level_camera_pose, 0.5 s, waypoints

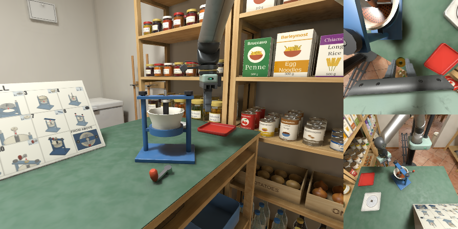R 129 130 669, 0 100 0, 2 0 100, 25. Base. Camera 292, 0 22 97, 100 2 0
R532533417500600500502500600025 B500500500

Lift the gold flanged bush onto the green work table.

R536561418500600500519500598015
